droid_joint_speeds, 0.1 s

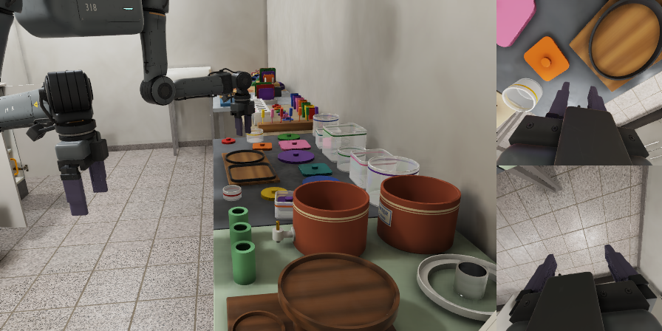R joints -21 15 1 126 46 -111 -64, 290 -350 186, 0 0 -100, 42 -91 0, 94. L joints -2 -10 67 104 -20 -94 -69, 199 536 86, 0 0 -100, -36 -93 0, 37. Torso joints 577. Base. Camera 873 -836 488, -41 85 -34, 91 42 -4

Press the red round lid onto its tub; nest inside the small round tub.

[0.00, 0.00, 0.00, 0.00, 0.00, 0.00, 0.00, 0.00, 0.13, 0.17, 0.63, -0.20, 0.05, 0.01, -0.23, 0.60, 0.000, 0.000, 0.000, 0.00]
